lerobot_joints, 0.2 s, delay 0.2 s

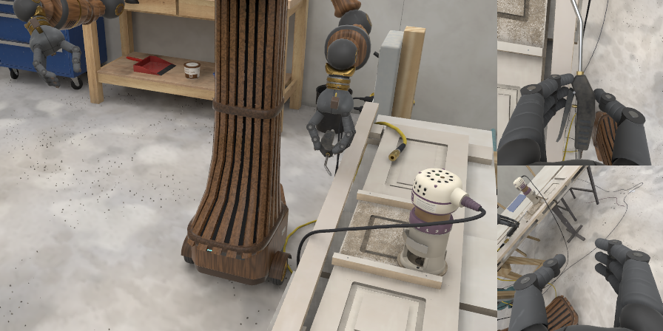R joints 29 20 74 68 -78 49, 693 -232 1095, 41 72 -56, 68 -65 -34, 46, tips 0 -32 145, 23 31 147, 0 31 147, -23 31 147. L joints 11 32 86 -149 79 -88, 572 462 957, 31 2 -95, 7 -100 1, 37, tips 0 30 145, 23 -18 146, 0 -25 146, -23 -29 146. Torso joints 944. Camera 1917 706 1611, -84 -29 -47, -34 94 3
{"right_j1.pos": 28.7, "right_j2.pos": 19.7, "right_j3.pos": 73.8, "right_j4.pos": 68.1, "right_j5.pos": -78.4, "right_j6.pos": 49.2, "right_grip.pos": 36, "right_thumb_x.pos": 0.0, "right_thumb_y.pos": -32.4, "right_thumb_z.pos": 145.0, "right_index_x.pos": 23.0, "right_index_y.pos": 31.4, "right_index_z.pos": 146.9, "right_middle_x.pos": 0.0, "right_middle_y.pos": 31.4, "right_middle_z.pos": 146.9, "right_ring_x.pos": -23.0, "right_ring_y.pos": 31.4, "right_ring_z.pos": 146.9, "left_j1.pos": 10.7, "left_j2.pos": 32.0, "left_j3.pos": 85.6, "left_j4.pos": -148.6, "left_j5.pos": 78.6, "left_j6.pos": -88.1, "left_grip.pos": 29, "left_thumb_x.pos": 0.0, "left_thumb_y.pos": 29.9, "left_thumb_z.pos": 144.8, "left_index_x.pos": 23.0, "left_index_y.pos": -18.4, "left_index_z.pos": 146.2, "left_middle_x.pos": 0.0, "left_middle_y.pos": -24.8, "left_middle_z.pos": 146.5, "left_ring_x.pos": -23.0, "left_ring_y.pos": -28.6, "left_ring_z.pos": 146.4, "t1.pos": 944.2}

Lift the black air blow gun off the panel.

{"right_j1.pos": 31.0, "right_j2.pos": 14.9, "right_j3.pos": 70.1, "right_j4.pos": 62.4, "right_j5.pos": -80.0, "right_j6.pos": 57.3, "right_grip.pos": 37, "right_thumb_x.pos": 0.0, "right_thumb_y.pos": -32.2, "right_thumb_z.pos": 144.8, "right_index_x.pos": 23.0, "right_index_y.pos": 31.4, "right_index_z.pos": 146.4, "right_middle_x.pos": 0.0, "right_middle_y.pos": 31.4, "right_middle_z.pos": 146.4, "right_ring_x.pos": -23.0, "right_ring_y.pos": 31.4, "right_ring_z.pos": 146.4, "left_j1.pos": 16.3, "left_j2.pos": 23.8, "left_j3.pos": 84.8, "left_j4.pos": -148.3, "left_j5.pos": 82.3, "left_j6.pos": -87.5, "left_grip.pos": 18, "left_thumb_x.pos": 0.0, "left_thumb_y.pos": 14.3, "left_thumb_z.pos": 140.9, "left_index_x.pos": 23.0, "left_index_y.pos": -11.2, "left_index_z.pos": 144.3, "left_middle_x.pos": 0.0, "left_middle_y.pos": -16.7, "left_middle_z.pos": 144.5, "left_ring_x.pos": -23.0, "left_ring_y.pos": -22.5, "left_ring_z.pos": 145.3, "t1.pos": 944.3}
